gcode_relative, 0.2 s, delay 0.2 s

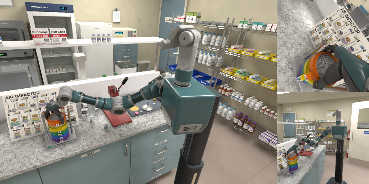R 710 -254 169, -2 1 -100, 85 -53 -3, 96, tips 14 -2 125, 30 109 119, 5 115 117, -20 110 116, -31 122 88. Base. Camera 370 620 789, -17 -88 -45, -99 16 5

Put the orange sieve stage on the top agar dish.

G91 G1 X0.5 Y-0.9 Z-4.3 A-0.3 B-0.2 C0.0 S84.0
